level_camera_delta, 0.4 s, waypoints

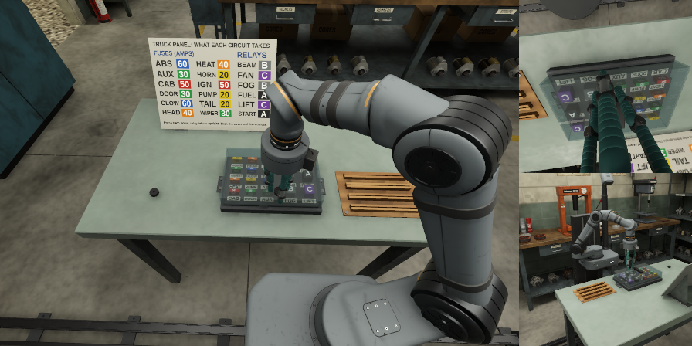R 53 560 352, 0 100 0, -81 0 -58, 37. Base. Head 2 54. Camera 646, 0 81 59, 100 0 0

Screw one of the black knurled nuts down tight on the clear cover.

R500486500500456499501 B500500500 E499500
